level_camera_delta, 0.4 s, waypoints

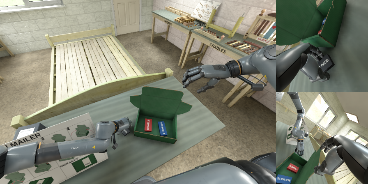R 240 356 347, -41 91 6, -90 -41 15, 60, tips 16 8 123, 27 85 125, 6 85 124, -16 85 121. L -91 707 309, -12 98 16, -78 0 -62, 52, tips 17 -13 124, 27 -82 125, 6 -81 125, -16 -81 121. Base. Head -15 48. Camera 1506, 0 74 67, 100 0 0

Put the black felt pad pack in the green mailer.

R500500500500500500501t500500500i500500500r500500500 L500500500500500500486t500494500i499508500m500508500r500508500 B500500500
